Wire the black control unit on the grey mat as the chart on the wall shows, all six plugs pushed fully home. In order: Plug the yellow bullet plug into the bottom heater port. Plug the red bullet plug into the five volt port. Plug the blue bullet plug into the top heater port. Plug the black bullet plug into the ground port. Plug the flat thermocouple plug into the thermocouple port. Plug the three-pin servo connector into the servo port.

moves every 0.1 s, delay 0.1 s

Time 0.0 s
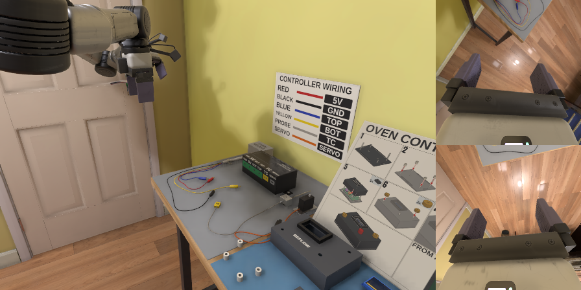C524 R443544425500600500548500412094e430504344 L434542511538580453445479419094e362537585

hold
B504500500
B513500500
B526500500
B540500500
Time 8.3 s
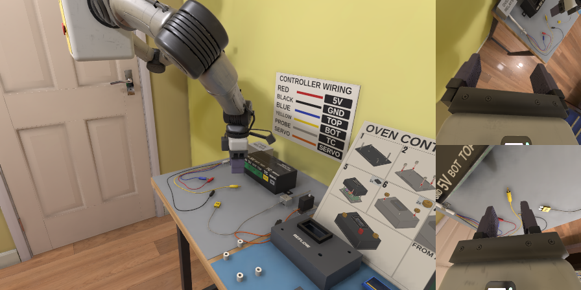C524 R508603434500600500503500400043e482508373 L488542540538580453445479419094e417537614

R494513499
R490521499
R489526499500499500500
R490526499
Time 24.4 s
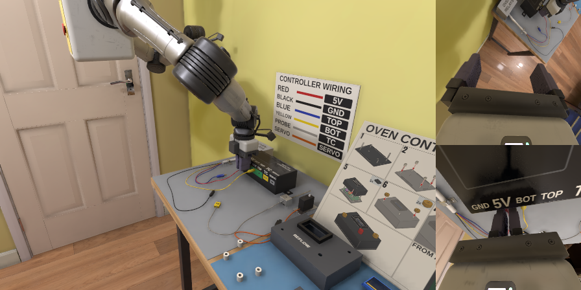C524 R515611448500600500547500412007e487523384 L488542540538580453445479419094e417537614

R502499501501500499500
hold
hold
hold
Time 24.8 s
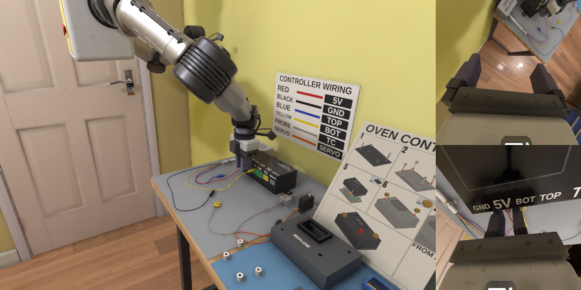C524 R516611448501600500547500412017e487522384 L488542540538580453445479419094e417537614

hold
R498494499
R494489498500501500500
R484488499500506500500e499490494
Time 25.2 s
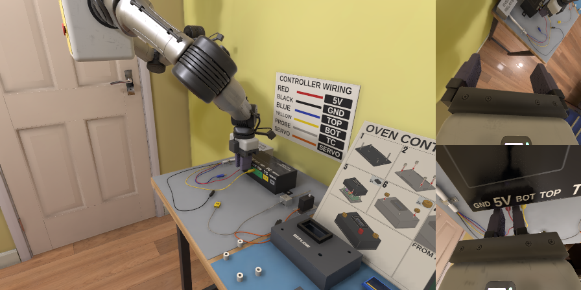C524 R515609448501600501547500412017e487522384 L488542541538580453445479419094e417537614

R474492502499512500500
R467496505500515501500
R465500505500516501500
R470501503500514500500
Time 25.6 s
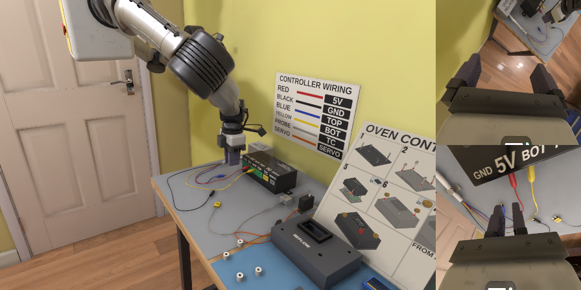C524 R504606449500600500532500405017e486520381 L488542541538580453445479419094e417537614

R477501503500511500500
R488500502
hold
hold
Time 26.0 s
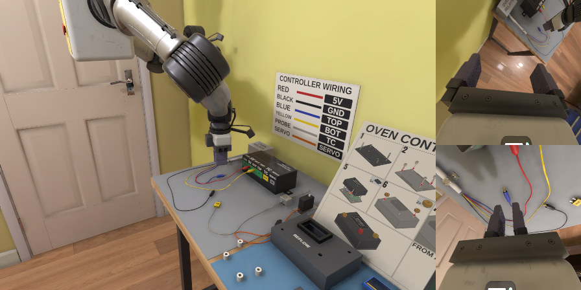C524 R496607451500600500520500402017e483521380 L488542540538580453445479419094e417537614

hold
hold
R497508499500495500500
R494517499500490500500
R492525499500488500500
